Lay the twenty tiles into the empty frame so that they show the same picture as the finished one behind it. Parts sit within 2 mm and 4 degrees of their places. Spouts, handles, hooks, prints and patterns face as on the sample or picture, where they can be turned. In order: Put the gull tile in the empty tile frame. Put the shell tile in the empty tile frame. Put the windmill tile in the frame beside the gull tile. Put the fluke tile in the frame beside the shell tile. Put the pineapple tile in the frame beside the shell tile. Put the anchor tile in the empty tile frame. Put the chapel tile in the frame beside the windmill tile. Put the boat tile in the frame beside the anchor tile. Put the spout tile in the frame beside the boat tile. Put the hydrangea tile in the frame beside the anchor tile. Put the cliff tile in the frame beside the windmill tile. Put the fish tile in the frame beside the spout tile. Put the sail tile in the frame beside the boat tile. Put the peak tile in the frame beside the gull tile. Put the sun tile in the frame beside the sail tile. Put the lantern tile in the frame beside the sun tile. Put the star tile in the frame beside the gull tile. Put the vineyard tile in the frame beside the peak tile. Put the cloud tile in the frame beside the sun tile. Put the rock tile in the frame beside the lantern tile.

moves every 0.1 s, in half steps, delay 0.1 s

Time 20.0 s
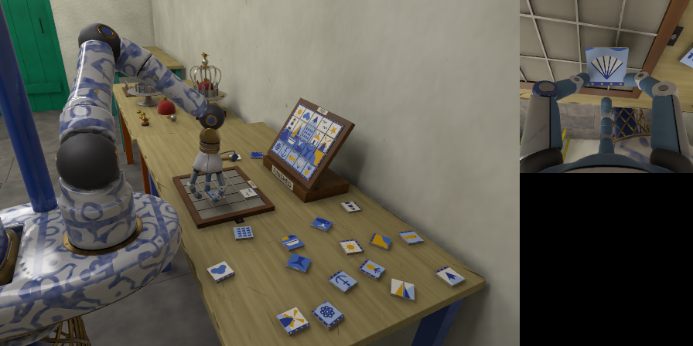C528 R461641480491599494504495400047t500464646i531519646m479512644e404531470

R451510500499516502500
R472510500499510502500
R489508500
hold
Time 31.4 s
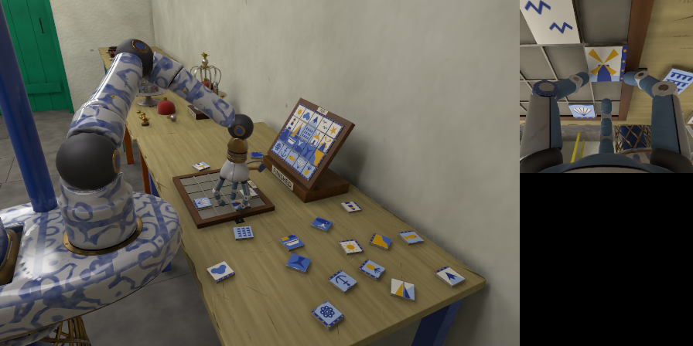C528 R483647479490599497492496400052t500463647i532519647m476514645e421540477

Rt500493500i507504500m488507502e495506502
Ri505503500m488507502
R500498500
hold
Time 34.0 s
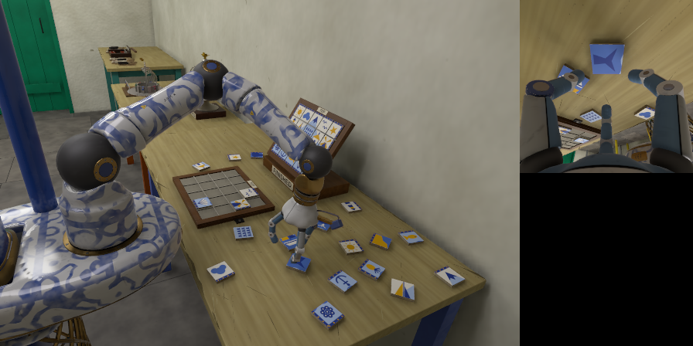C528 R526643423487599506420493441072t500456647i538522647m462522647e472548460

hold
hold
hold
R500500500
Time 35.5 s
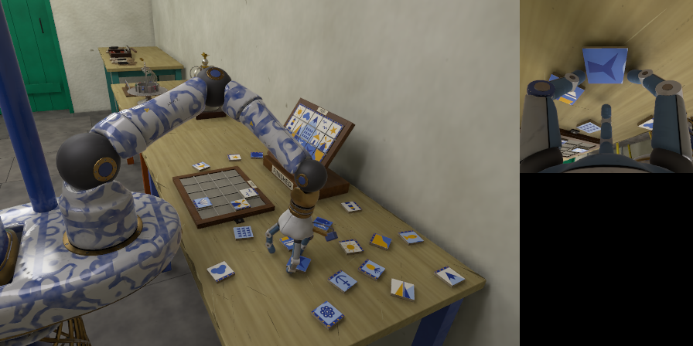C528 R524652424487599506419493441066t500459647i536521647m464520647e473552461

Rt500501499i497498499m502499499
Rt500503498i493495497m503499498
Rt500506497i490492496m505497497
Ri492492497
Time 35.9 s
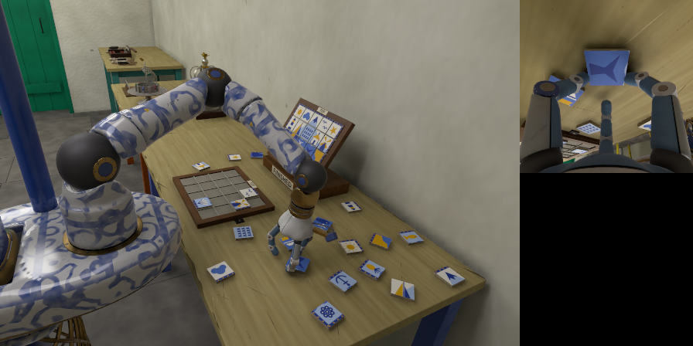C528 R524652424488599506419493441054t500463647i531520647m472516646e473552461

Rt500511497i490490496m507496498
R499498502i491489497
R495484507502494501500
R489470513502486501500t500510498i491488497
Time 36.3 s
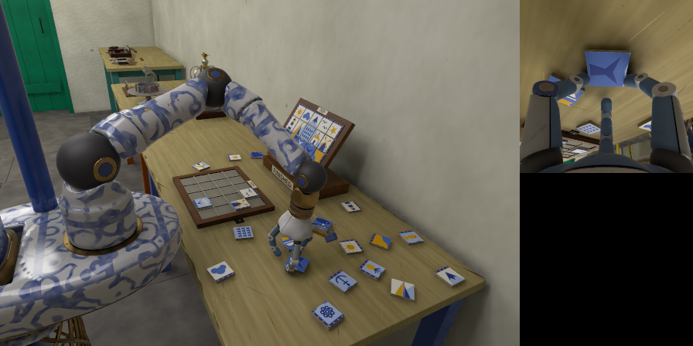C528 R524652424487599506419493441047t500465646i529520646m479512643e473552461

R480464522501472503500e471478514
R472466534500458504500e461480521
R466470542500450504500
R462476547500444504500
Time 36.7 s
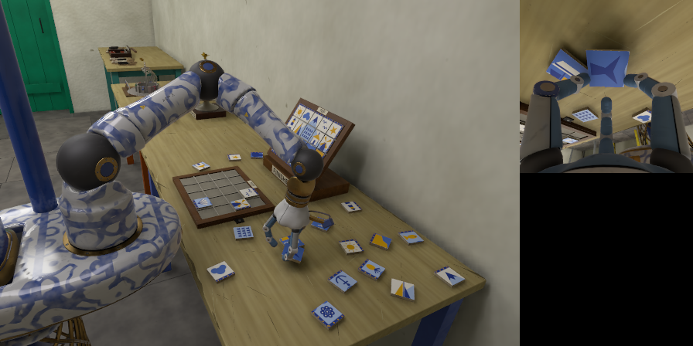C528 R520646429485599504432493427046t500465647i529520647m480511643e467548464

R459482550500442506500i492487496
R459484550500442506500
R460486551498442506500e446486522
R459488548498442506500e446490522
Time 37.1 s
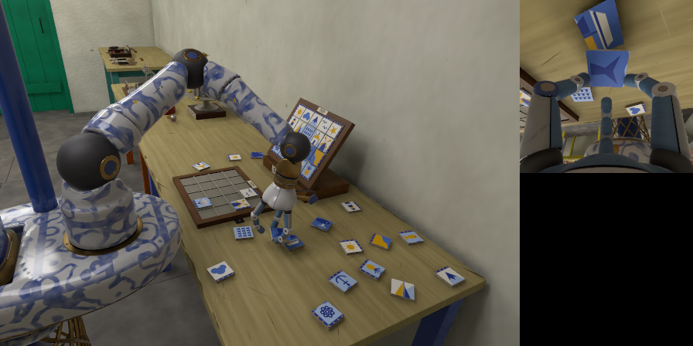C528 R512641439481598497468491406046t500465647i530520647m480511643e457542468

R459490550498442506500e445488519
R459492550498442506500e445486515
R459492550498442506500e444488512
R459494548497444503500
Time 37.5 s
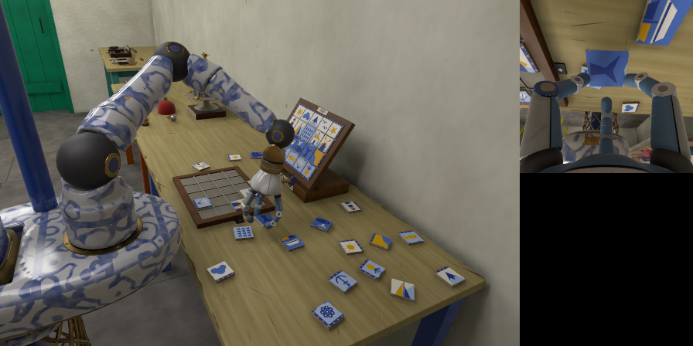C528 R503639449481597487511489401046t500465647i530520647m480511643e445539472

R459494548497444503500i492486496
R459496550497442503500
R459498550496442505500
R459498550495442502500
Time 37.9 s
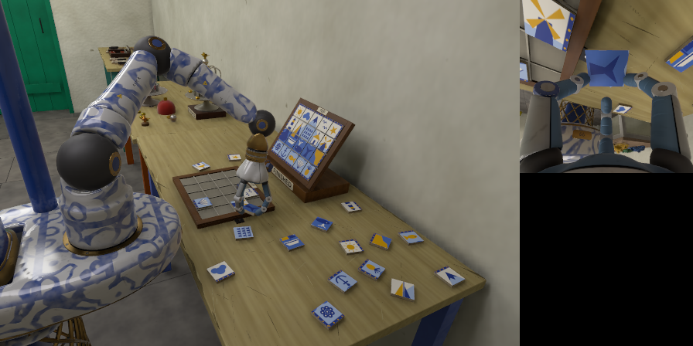C528 R495638458486597478546487412046t500465647i530519647m480511643e432537474

R459498550495442502500e438496504
R457500550496442500500e437498503
R457502548496444500500e441496498
R458502546496444500500e444496495
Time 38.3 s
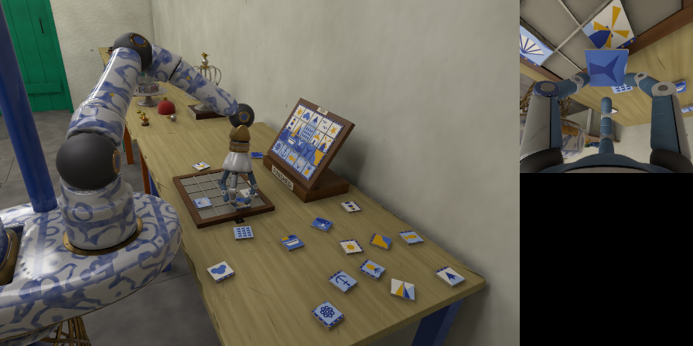C528 R486638470497595470582485445047t500465647i531519647m480511643e420536475

R461504545496446500500
R465506540496452499500
R472506532498462499500
R478508523498472499500
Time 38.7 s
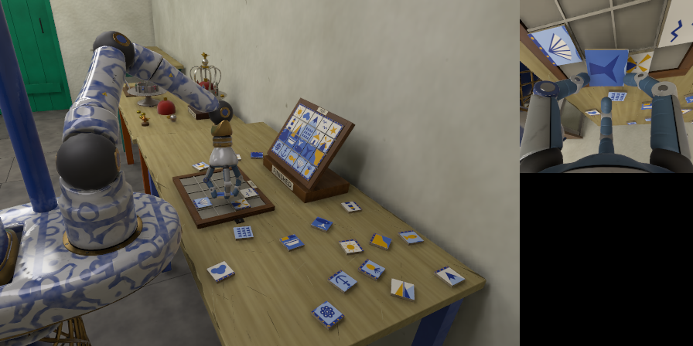C528 R478639479510594468597483481047t500465647i531519647m480511643e409535473

R488508515500484500500
R493506506500492500500
hold
R500500500
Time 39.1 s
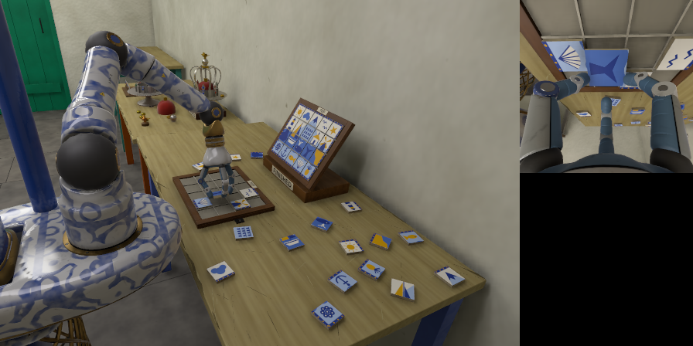C528 R475641483515594469598483495047t500465647i531519647m480511643e405536473

hold
R500500500
hold
hold
hold
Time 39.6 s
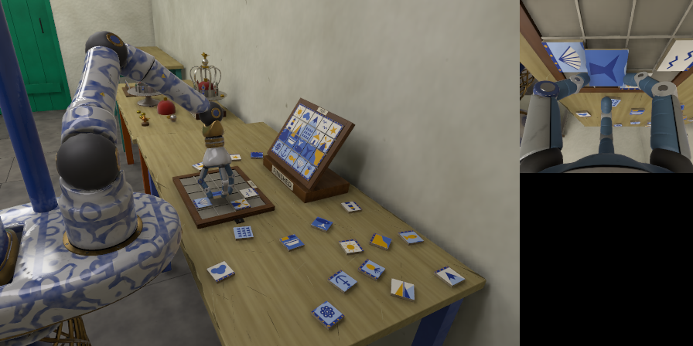C528 R475641483515594469598483496047t500465647i531519647m480511643e405536473

R500506500507500505500
R500514500514500508500
R498516499512500507500i492487496
R498516499t500508498i493492498
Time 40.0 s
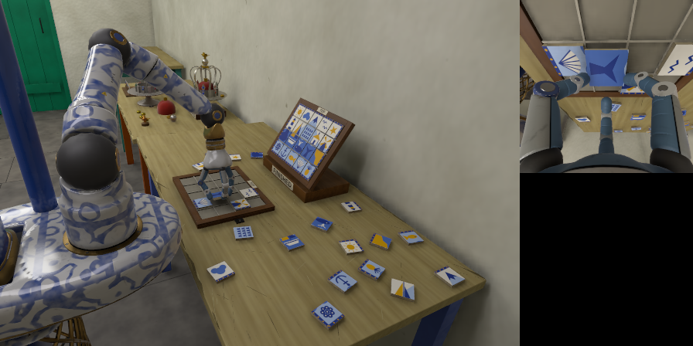C528 R475643483512596474599486494047t500465647i531519647m480511643e408534473

R499512502t500503499i498497499
R500508500t500499500i501500500m499500500
R500504500t500498500i501500500m499501500
Rt500498500i501500500m498501500
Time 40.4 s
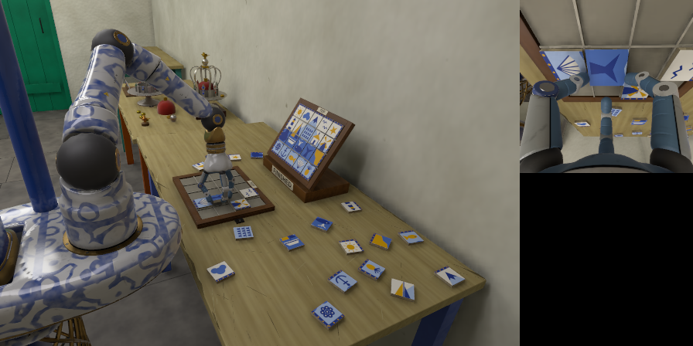C528 R474646483511596475599487495049t500463647i532520647m480511643e409534473

Rt500498500i502501500m497502500
Rt500494500i505502500m492504501
R500498500t500491500i506503500m486508503
R500496500t500491500i504501500m487508503
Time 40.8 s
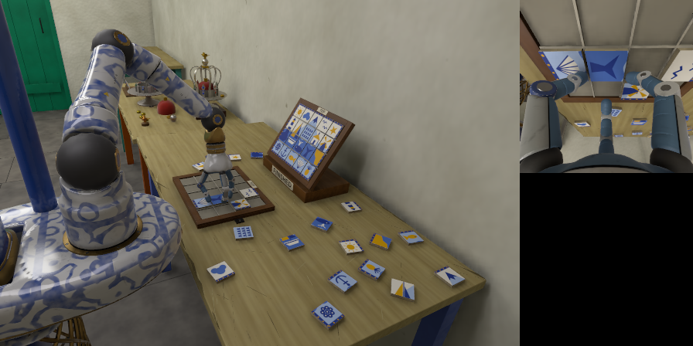C528 R474646483511596475599487494057t500459647i535522647m475514644e410534473

Rt500495500m490506502
Rt500501500
Rt500503500
R500500500
R501498498
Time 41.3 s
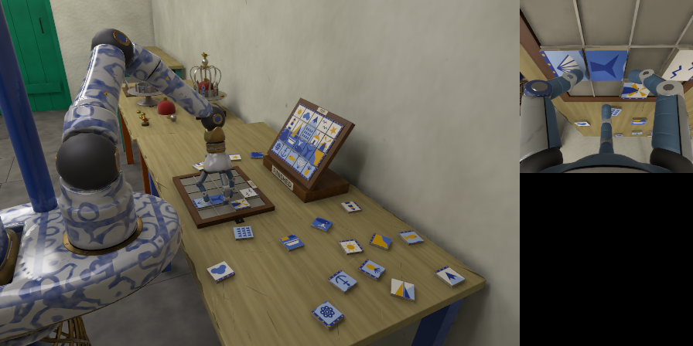C528 R474645483511596475599487494072t500454647i538522647m463521646e409534473

R512488492500504500500
R524478484500508500500
R545476468502514501500
R564480457502520501500e548494499
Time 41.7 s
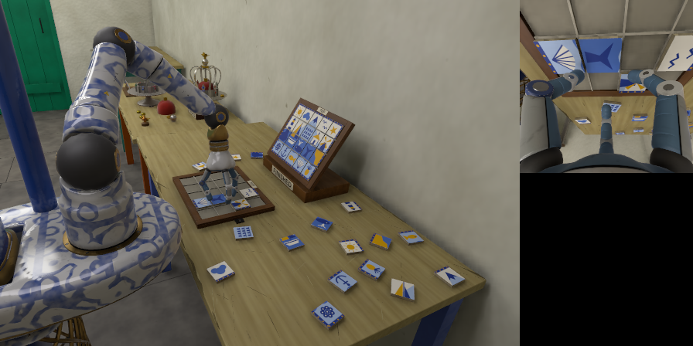C528 R478643481510596475599487491071t500456647i538522647m463522646e411533472

R580484446504526501500e561500503
R588488440504530501500
R592490437503530499500
R594492436503530499500
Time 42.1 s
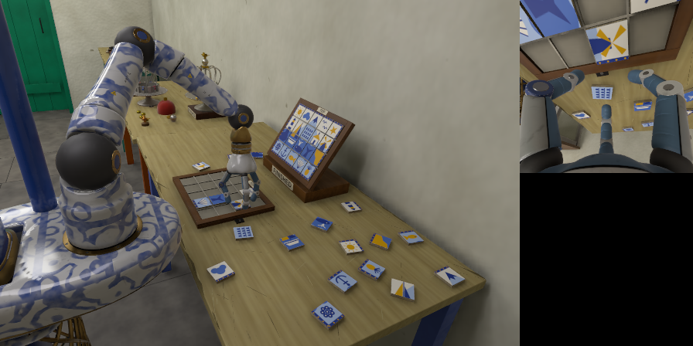C528 R495639469504597476595489471071t500456647i538522647m463522646e424532472

R592494437504532500500
R592498435504532500500
R592500435503530499500e585526486
R592498437503530499500e585530482
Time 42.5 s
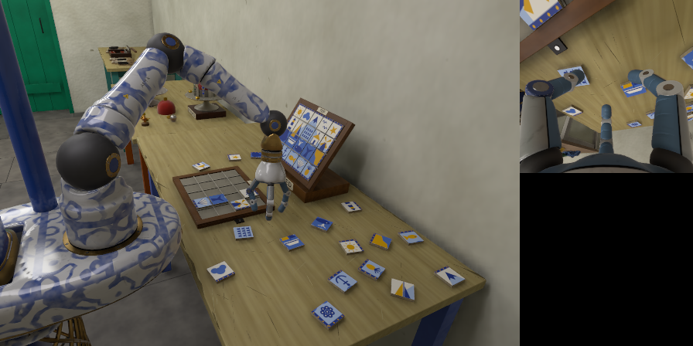C528 R514639456499598478586490450071t500456647i538522647m463522646e443535470

R592500437503530499500e586530474
R592502435503530497500e589532466
R592502435503530497500e586534461
R590502435505530498500e585538454
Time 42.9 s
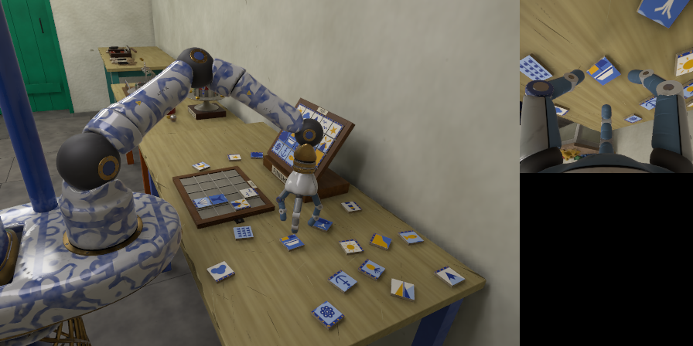C528 R534639443494598481572491432071t500456647i538522647m463522646e462542465

R590504435505530498500
R590506435503530497500
R592508435503530497500
R590508437503530497500
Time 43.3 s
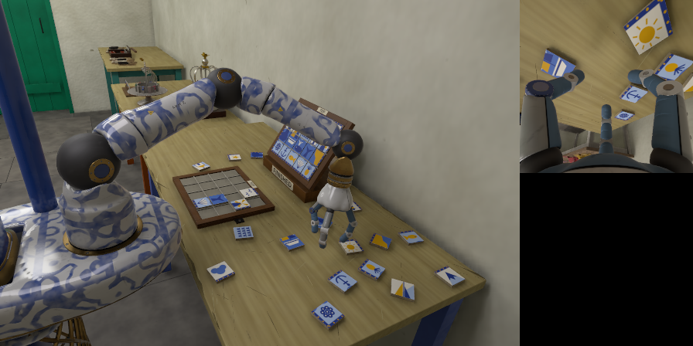C528 R550640431491598484558492419071t500456647i538522647m463522646e480551453

R584510441504528495500
R573510447502524494500
R557510458501520496500
R545512468503516497500
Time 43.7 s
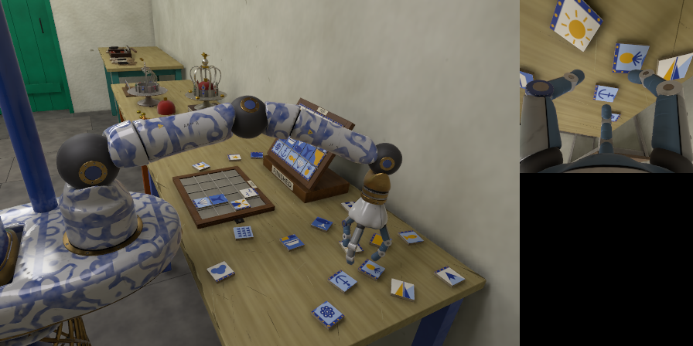C528 R569642417490599488538493408071t500456647i538522647m463522646e495562435

R527510481
R512506492501504498500
R503502499
hold
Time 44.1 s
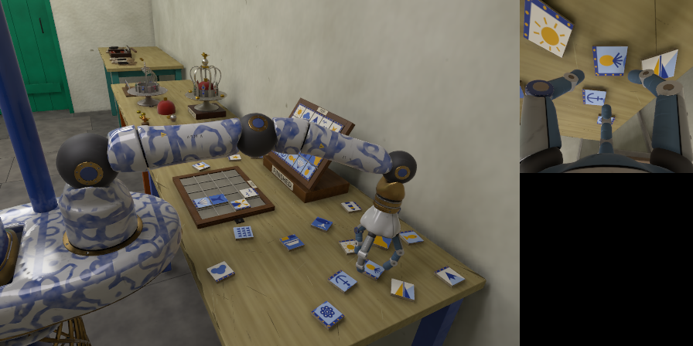C528 R574644413490599490532493405071t500456647i538522647m463522646e500568425

R501500498
hold
hold
hold
R499508497
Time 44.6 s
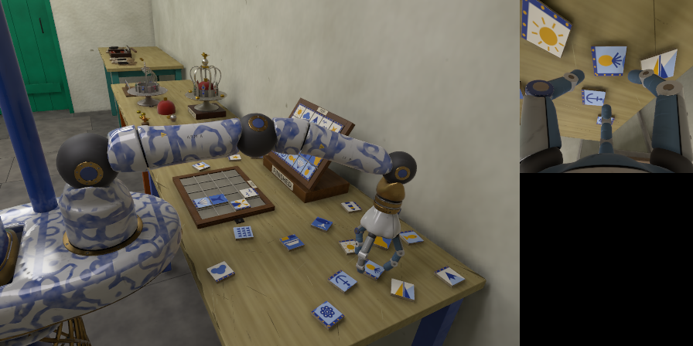C528 R574644413491599490532493405071t500456647i538522647m463522646e500568425

R499518491
R498526488
R498528488
R497526492
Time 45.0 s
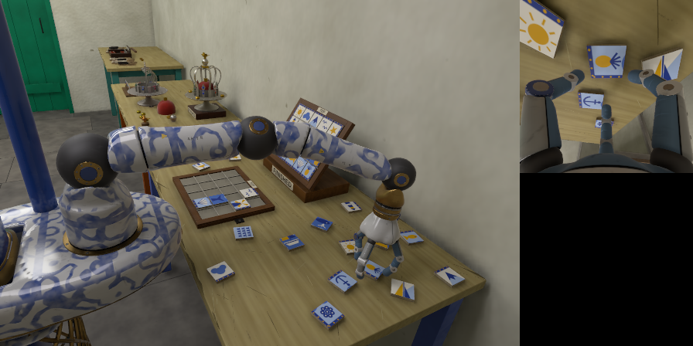C528 R574648411490599490532493405071t500456647i538522647m463522646e500570424

R498522495t500503500i497498500m502499501
R498516499t500509500i493495500m507496501
R500508500t500512500i489494500m510494500
Rt500512500i490494500m510494500
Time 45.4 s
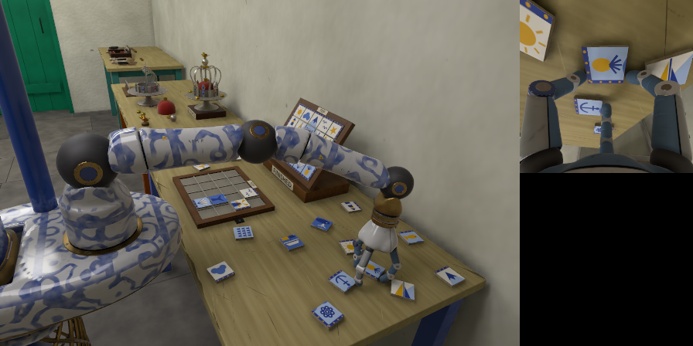C528 R574652410491599490532493405062t500461647i534520647m466520647e501572424

R500502500t500502499i496497499m503498499
Rt500504498i492494497m505497498
Rt500507497i489491496m506496497
Ri490492496
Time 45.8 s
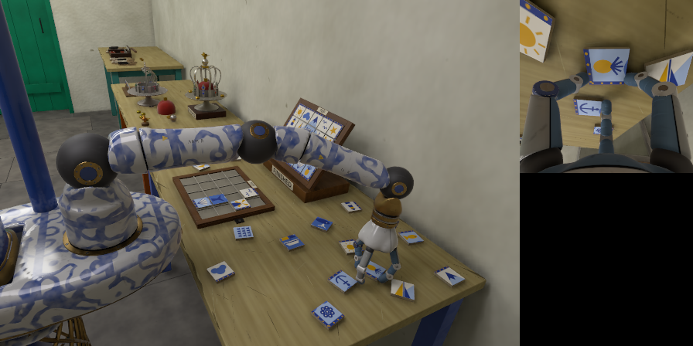C528 R574652410491599490532493405052t500463647i530519647m474515646e501572424

Rt500511498i489490497m506496498
R498498499i491489497
R492486503500498500500i492488497
R481472510500494500500e484470541
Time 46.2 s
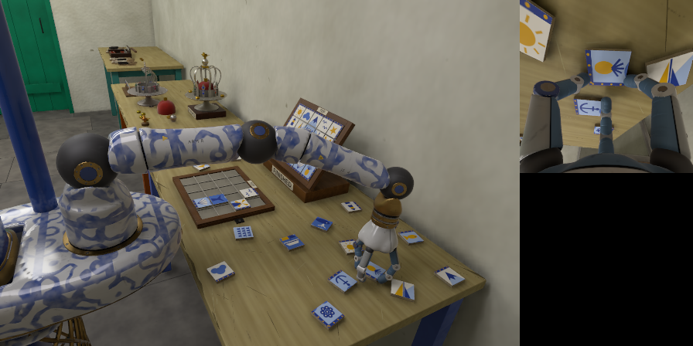C528 R574652410491599490532493405046t500465647i529521646m480511644e501572424

R459464522498486499500e469448572
R437464533497480501500t500510497i492486496
R418468543497474501500
R406474547497470503500
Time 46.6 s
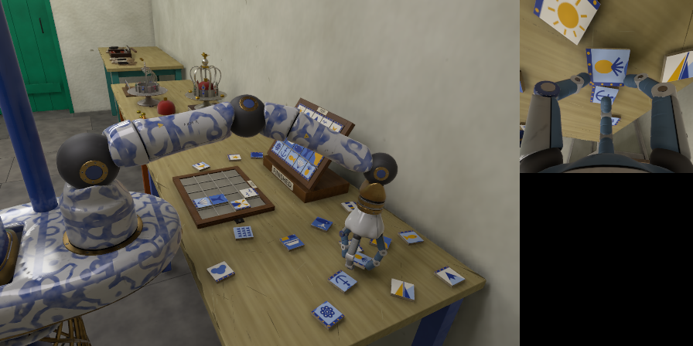C528 R566646415492599489540493409045t500465647i529520646m481511643e494562437

R401480549497468503500
R400484551497468503500e419442569
R400486551497468503500e416448561
R402488552497470503500e415450550
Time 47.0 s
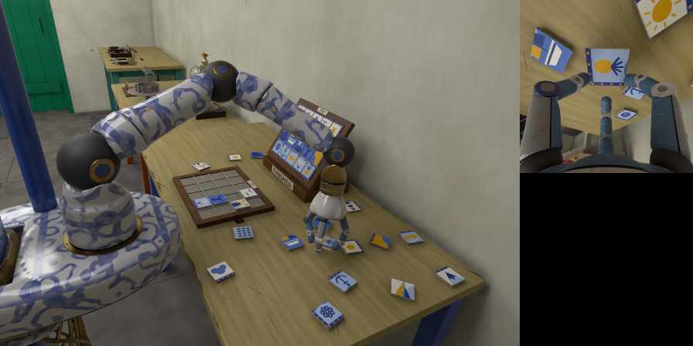C528 R543642426495599485562492422045t500465647i529520646m481510643e478547454

R400490551497470503500e414452543
R400492551497468503500i492486496e412456536
R402494552497468503500
R403496550497468501500
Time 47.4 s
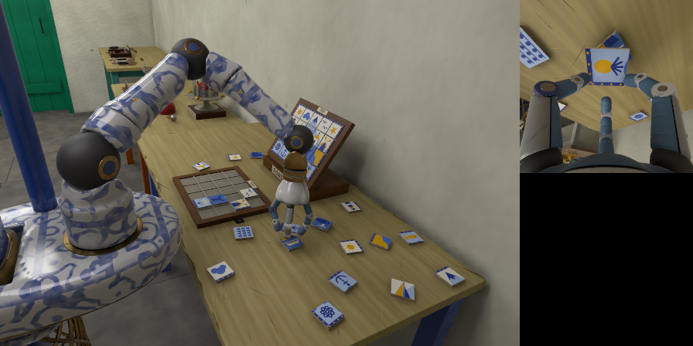C528 R523640436498598482578491438045t500465647i529520646m481510643e459536463

R401496549497468501500
R400498551497470501500
R402500552497470501500
R403500550497468501500i493486497e411478503
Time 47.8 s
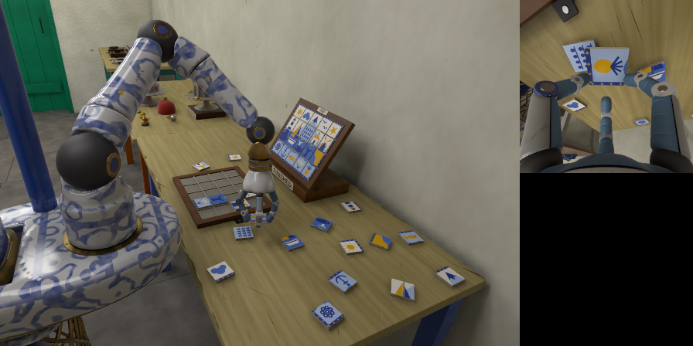C528 R502639447502598480590489458046t500464647i530519646m481510643e440527466

R404502548497468501500
R405504549497470501500
R411506546497472501500
R419506541497476501500
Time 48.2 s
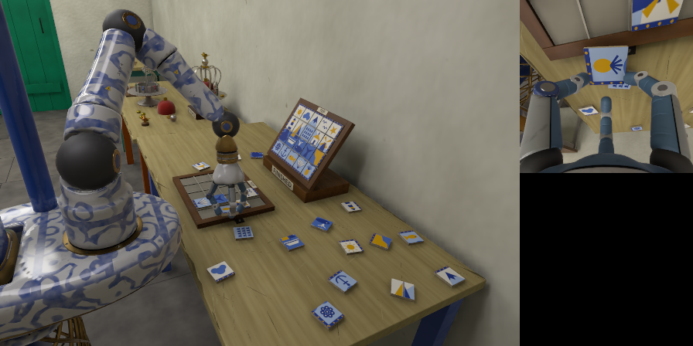C528 R482640457507598479597489480046t500465647i532518647m481510643e421523466

R436508531499480502500
R453510522499484502500
R473508515
R488506508500496500500
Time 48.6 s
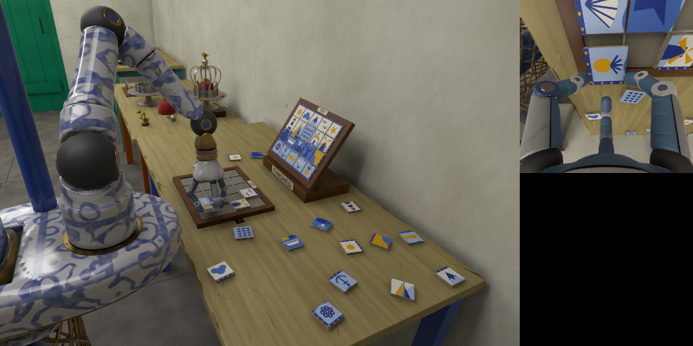C528 R469642463510597479599489493046t500465647i532518647m481510643e410521464

R497504503i490487496
hold
hold
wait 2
R501508496509504504500
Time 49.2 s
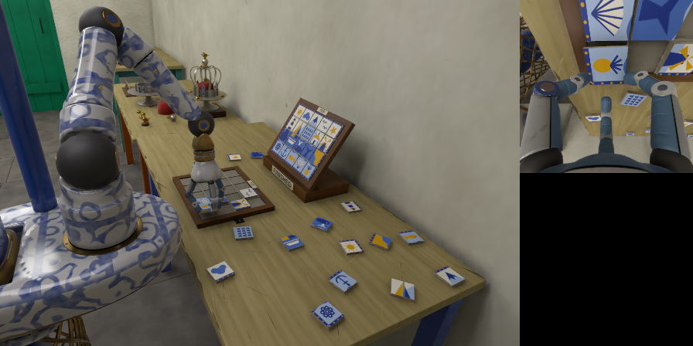C528 R468643464510597479599489494046t500465647i532518647m481510643e409522464

R503516493517506505500
R503516493514504503500
R501514498t500508498i492491497e514502501
R497510501t500503499i497497499
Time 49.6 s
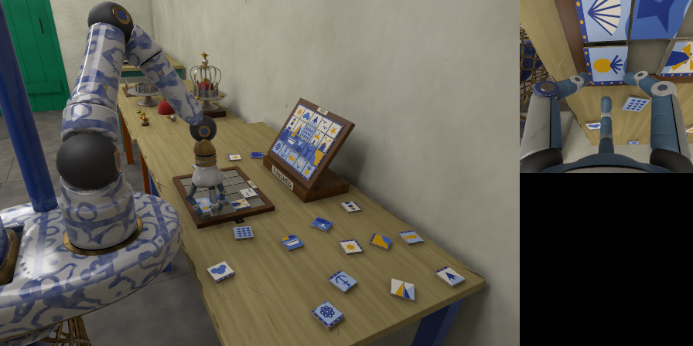C528 R469646463507599487599491491046t500465647i532518647m481510643e415519463

R500508500t500499500i501500500
R500504500t500499500i501500500m499501500
Rt500498500i502500500m498501500
Rt500498500i502500500m497502500
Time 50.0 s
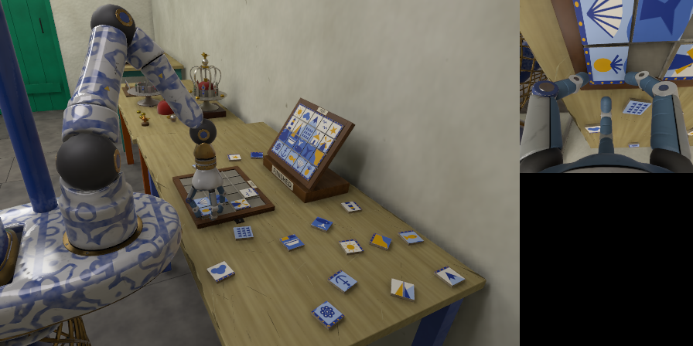C528 R468648463507599487599491491049t500463647i533520647m481511643e416520464

Rt500494500i505502500m492505501
R500498500t500490499i506503499m485509502
R500496500t500491500i504502500m486508503
Rt500497500i501501499m489506502
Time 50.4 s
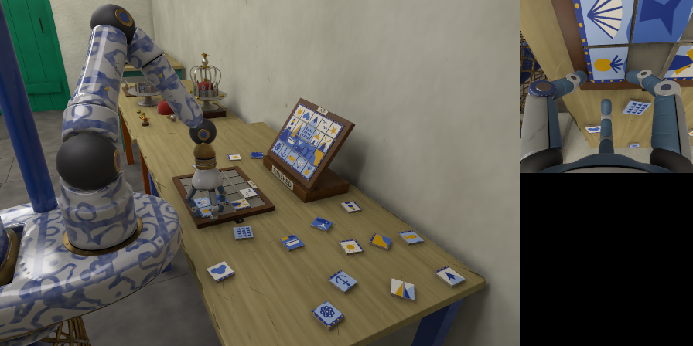C528 R468647463507599487599492491061t500457647i537521647m473515644e416520464

Rt500502500
hold
Rm498501500
R501498498
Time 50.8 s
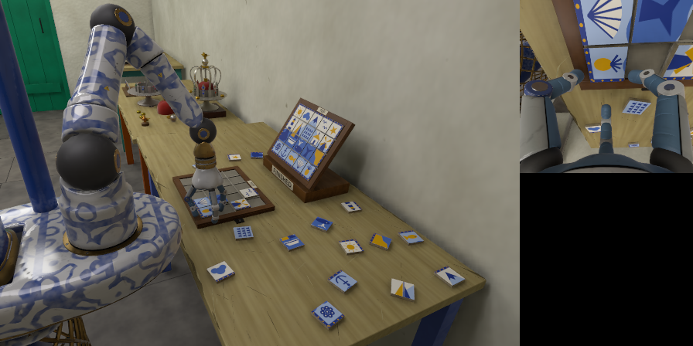C528 R468647463507599487599492491071t500455646i538522646m463521646e415520463

R510488491
R524478484
R544476470500496500500
R564478459500494500500
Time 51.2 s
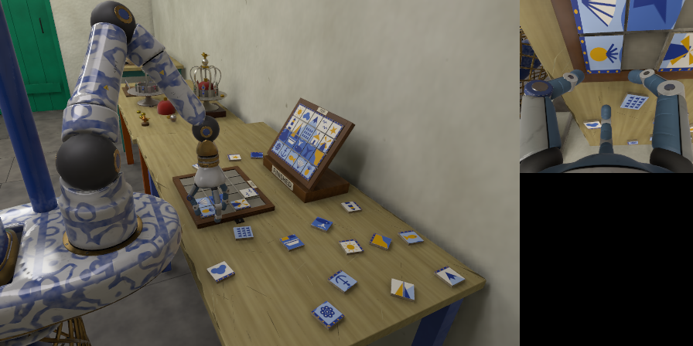C528 R472644461507599487599492491072t500455646i538522646m462522646e417519462

R579482447500492500500
R587484442500492500500
R593488440500492500500e575502489
R593492438500492500500
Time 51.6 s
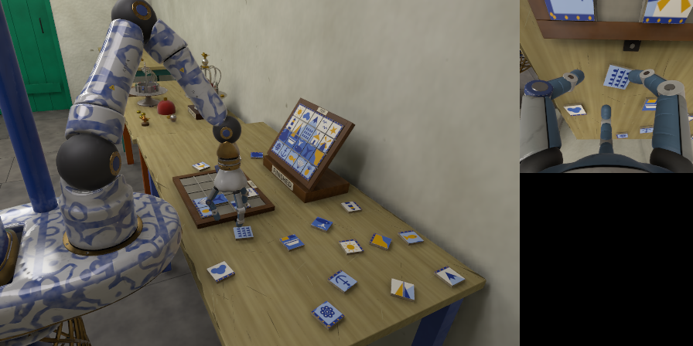C528 R489640450508599488600492497072t500455646i538522646m462522646e430516459

R592496437500492500500
R592496437500492500500
R593498440498492499500
R593498440498492499500
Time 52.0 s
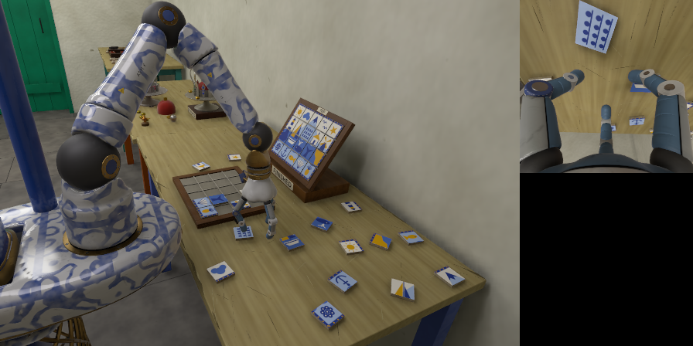C528 R509639437507599489600493503072t500455646i538522646m462522646e447517455

R591500439500492500500e574526476
R592502437500492500500
R593502438501492498500
R591502439501492498500
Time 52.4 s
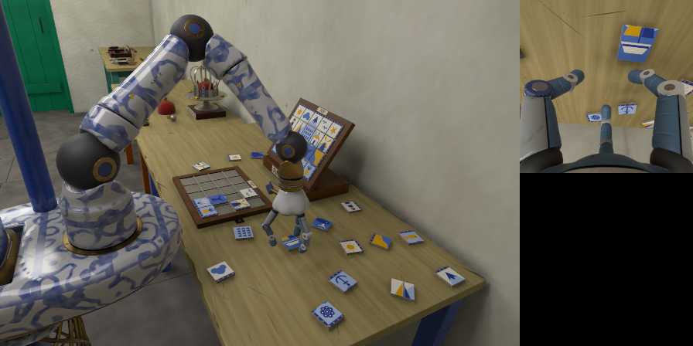C528 R528640424507599488599494509072t500456646i538522646m462522646e463523449

R591504439501492498500
R591506439498492499500
R585508443498492499500e560546463
R576510450501492498500e553544465
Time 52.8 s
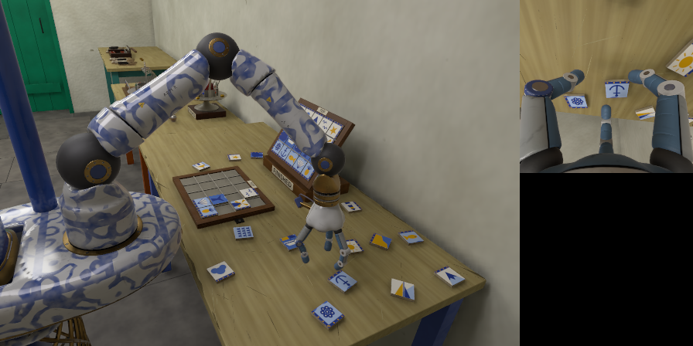C528 R548641411508599488599494515072t500456646i538522646m462522646e478530441

R559510459501494498500
R545510468
R526508482501498498500
R512506492
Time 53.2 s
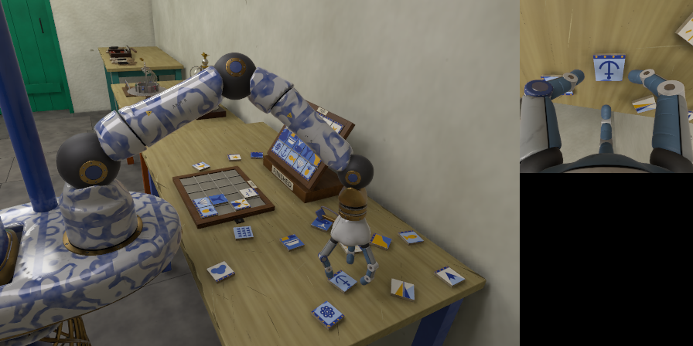C528 R559643403508599489598494518072t500456646i538522646m462522646e488539434

R503502497
hold
R500500500
hold
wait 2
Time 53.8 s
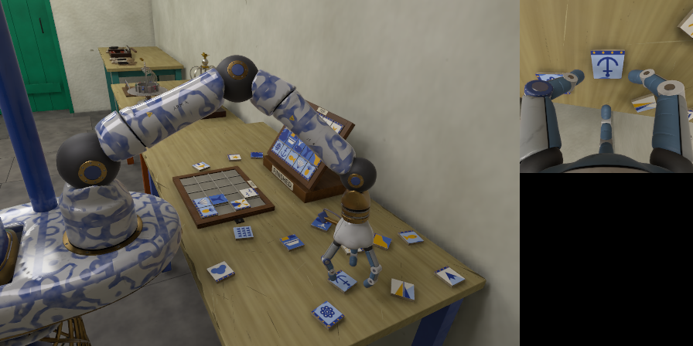C528 R560644402509599489598493518072t500456646i538522646m462522646e489540433

R504508495
R507518492
R511526489
R510528491
R507528492
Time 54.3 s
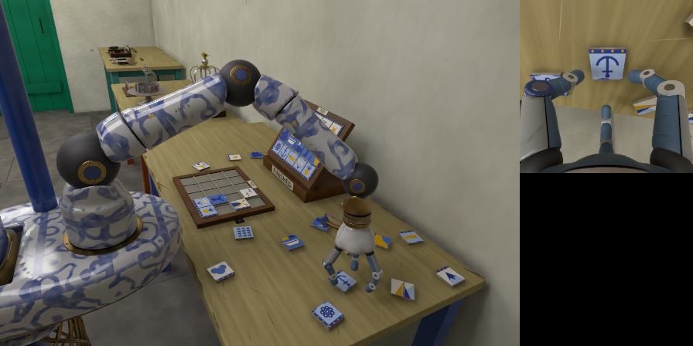C528 R562647401509599490598493518072t500456646i538522646m462522646e491543431

R504522495t500503500i498498500m502499500
R501516498t500508500i493496500m507496500
R500508500t500512500i490494500m510494500
Rt500512500i490494500m510494500
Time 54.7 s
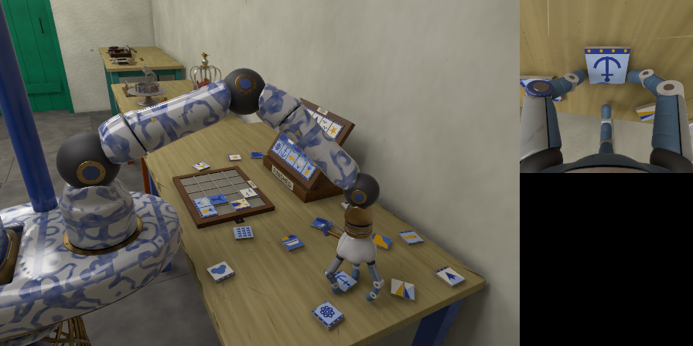C528 R563652400509599489598493518067t500459647i536521646m464521646e493546430

R501502498t500501500i499499500m501500500
Rt500502499i495496499m502499499
Rt500506498i490493497m505497498
Rt500508498i489493497m508496498
